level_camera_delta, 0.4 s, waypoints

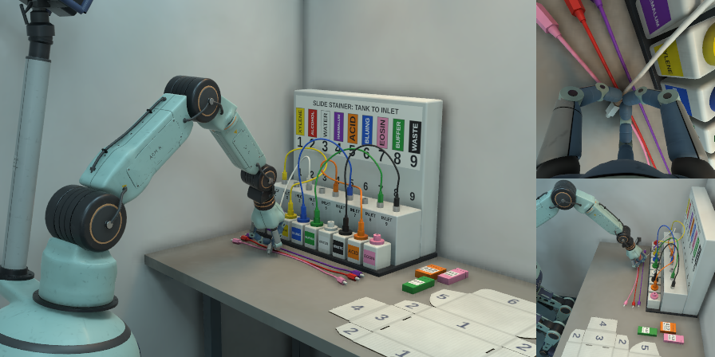R 13 591 1860, 16 90 41, 98 -8 -21, 3, tips 0 -14 132, 3 2 132, -10 6 131. Base. Camera 610, 0 21 98, 100 0 0

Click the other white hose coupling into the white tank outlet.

R500496499502502499497t500509495i489494491m508496495 B500500500
